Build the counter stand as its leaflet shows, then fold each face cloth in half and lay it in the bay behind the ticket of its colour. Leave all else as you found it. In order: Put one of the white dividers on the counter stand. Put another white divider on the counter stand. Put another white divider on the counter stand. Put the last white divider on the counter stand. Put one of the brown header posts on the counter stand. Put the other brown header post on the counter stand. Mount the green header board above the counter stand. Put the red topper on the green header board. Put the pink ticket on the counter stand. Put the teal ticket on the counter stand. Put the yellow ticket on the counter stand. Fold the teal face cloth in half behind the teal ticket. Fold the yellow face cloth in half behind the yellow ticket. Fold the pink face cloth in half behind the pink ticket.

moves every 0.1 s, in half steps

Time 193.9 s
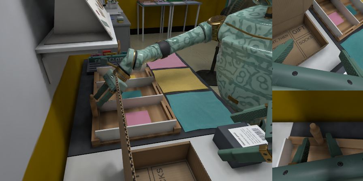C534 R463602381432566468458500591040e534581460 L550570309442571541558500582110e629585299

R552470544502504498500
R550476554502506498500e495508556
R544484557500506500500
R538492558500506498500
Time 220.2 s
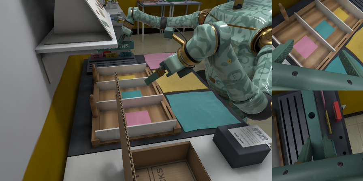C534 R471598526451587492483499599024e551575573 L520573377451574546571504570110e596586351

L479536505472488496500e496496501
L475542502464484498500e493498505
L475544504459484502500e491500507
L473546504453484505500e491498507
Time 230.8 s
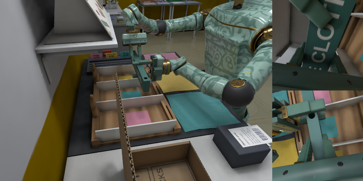C534 R501586432509587451402500482024e536567512 L497586414402499482499600499050e583580360

R500498500500500500520
hold
hold
hold
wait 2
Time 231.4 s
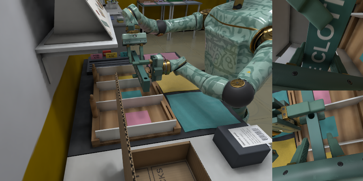C534 R501586432509587451402500482044e536567512 L497586414402499482499600499050e583580360

R501486506
R500472510500500500504
R499458518
R498452526500502500506
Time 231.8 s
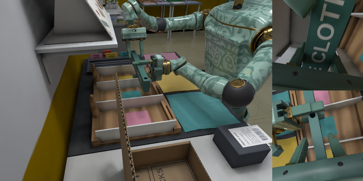C534 R501579435509587451402500483054e536563513 L497586414402499482499600499050e583580360

R497460534500506500500
R498476542500510500509
R502486551498516500500
R505490559496520499509
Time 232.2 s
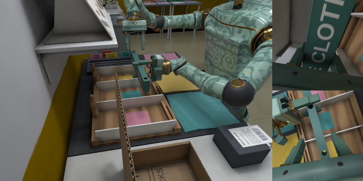C534 R501574445503586449400500493072e535562523 L497586414402499483499600499050e583580360

R506492566496520499500
R506496568498522500507
R502498565498522500500e508516566
R497498562498522500503e511516558
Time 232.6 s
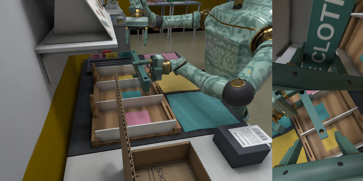C534 R501573459494585447400499510082e535565539 L497586414402499483499600499050e583580360

R493500560496524499500
R491502557496524499503
R489502557498524502500
R489504557498524502503
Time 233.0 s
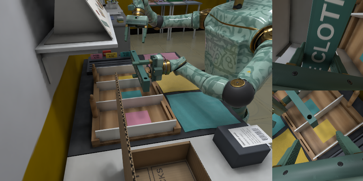C534 R499574472483583447404499529088e539567552 L497586414402499483499600499050e583580360

R487506557496524501500
R487506557496524501504
R485508556496526501500
R483508556496526501503
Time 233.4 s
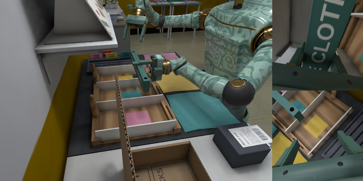C534 R495576485472581449412499547095e544570563 L497586414402499483499600499050e583580360

R483512556498524502500
R481512556498524502503
R482512552496522501500
R483514548496520501500
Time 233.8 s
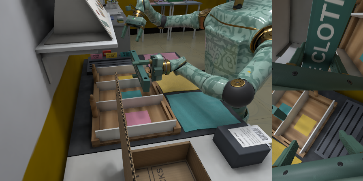C534 R491579497462579452421500562098e549571572 L497586414402499483499600499050e583580360

R484510536498516500500
R490506525500512500500
R496504512e504508503
R499500504
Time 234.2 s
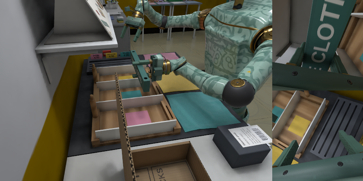C534 R489581502459579455426500567098e552573575 L497586414402499482499600499050e583580360

hold
hold
L492496499
L480496497
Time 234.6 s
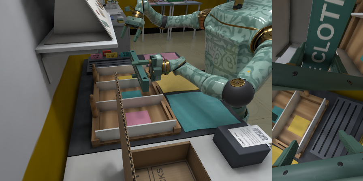C534 R489580502459579455426500567098e552573574 L495586414402499482499600499050e583580360

L468494495500502500500
L460494494
L455494493
L451492492e481478515
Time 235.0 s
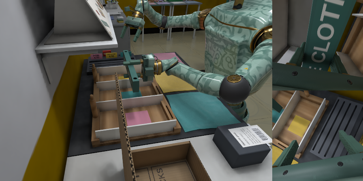C534 R489580502459579455426500567098e552573574 L486585412401499483499600499050e580577362

L449492492
L449494492
L449496492
L449498490
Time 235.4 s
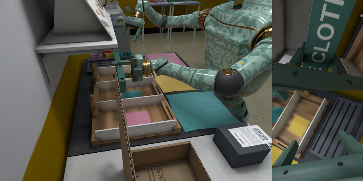C534 R489580502459579455426500567098e552573574 L473584410401499483499600499050e576574366

L451498492
L451498492e480484525
L449498492
L449498492
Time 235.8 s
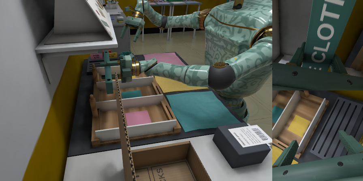C534 R489580502459579455426500567098e552573574 L461584409401499483499600499050e572571373

L449500492
L449500490
L453500493
L458500494
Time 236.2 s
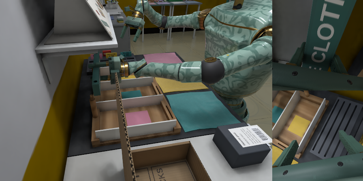C534 R489580502459579455426500567098e552573574 L450584407401499483499600499050e567571382

L468500495
L478500497
L490498498
hold
